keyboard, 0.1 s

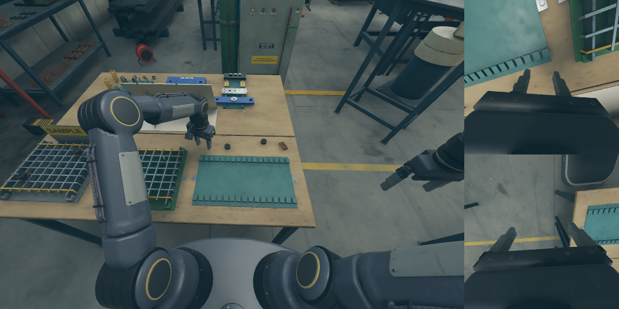R 497 464 233, 0 100 0, -100 0 3, 110. L -130 635 530, 0 100 0, -91 0 42, 47. Base. Camera 723, 0 80 60, 100 0 0

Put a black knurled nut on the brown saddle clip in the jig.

L> d21 f1 w11 q4
